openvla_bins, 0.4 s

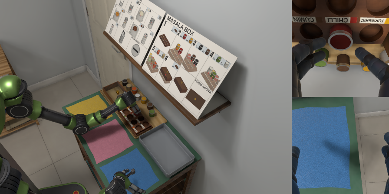R -60 446 1245, 48 34 81, 55 61 -58, 126, tips 0 -75 146, 12 74 147, -12 74 147. L -69 82 1660, 31 53 79, -47 -64 61, 45, tips 0 32 145, 12 -30 146, -12 -31 146. Base. Camera 1343, 0 -69 -72

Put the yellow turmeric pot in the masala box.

128 128 128 128 128 128 255 128 128 128 128 128 128 128 128 128 136 110 141 128 151 156 92 128 128 128 128 128 128 128 128 128 128 128 128
